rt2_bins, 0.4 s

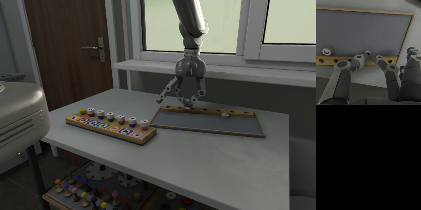R 676 -251 70, 1 4 -100, -2 100 4, 0, tips 0 -11 175, 30 111 168, 0 10 178, -30 110 168. Base. Camera -116 -360 351, 90 27 -35, 28 -96 -2

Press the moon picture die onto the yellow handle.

0 107 203 141 126 129 128 255 128 128 128 128 121 132 128 128 128 128 120 133 128 128 128
